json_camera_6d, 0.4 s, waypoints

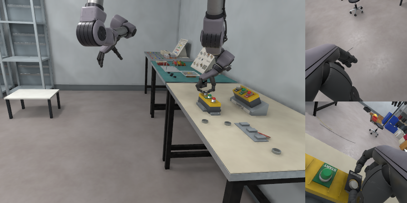R 303 -54 1190, -4 96 26, -100 -4 -2, 22, tips 15 21 109, 23 72 110, 5 45 64, -12 42 57, -28 39 52. L -241 -238 1195, 19 76 62, 96 -27 3, 96, tips 15 12 123, 26 -105 124, 5 -106 125, -16 -106 122, -40 -102 103. Base. Camera 1211, 4 -94 -34
{"right": {"position": [0.303, -0.054, 1.190], "rotation": [0.005, 0.264, -0.964, -0.999, -0.041, -0.016], "gripper": 0.022, "thumb": [0.015, 0.021, 0.109], "index": [0.023, 0.072, 0.110], "middle": [0.005, 0.045, 0.064], "ring": [-0.012, 0.042, 0.057], "little": [-0.028, 0.039, 0.052]}, "left": {"position": [-0.241, -0.238, 1.195], "rotation": [-0.194, -0.593, 0.781, 0.962, -0.271, 0.034], "gripper": 0.096, "thumb": [0.015, 0.012, 0.123], "index": [0.026, -0.105, 0.124], "middle": [0.005, -0.106, 0.125], "ring": [-0.016, -0.106, 0.122], "little": [-0.040, -0.102, 0.103]}, "base": [0.000, 0.000, 0.000]}

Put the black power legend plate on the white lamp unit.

{"right": {"position": [0.304, -0.043, 1.195], "rotation": [0.006, 0.260, -0.965, -0.999, -0.042, -0.017], "gripper": 0.008, "thumb": [0.016, 0.025, 0.108], "index": [0.023, 0.067, 0.108], "middle": [0.005, 0.045, 0.064], "ring": [-0.012, 0.042, 0.057], "little": [-0.027, 0.040, 0.052]}, "left": {"position": [-0.241, -0.238, 1.195], "rotation": [-0.195, -0.593, 0.781, 0.962, -0.272, 0.034], "gripper": 0.096, "thumb": [0.015, 0.012, 0.123], "index": [0.026, -0.105, 0.124], "middle": [0.005, -0.106, 0.125], "ring": [-0.016, -0.106, 0.122], "little": [-0.040, -0.102, 0.103]}, "base": [0.000, 0.000, 0.000]}
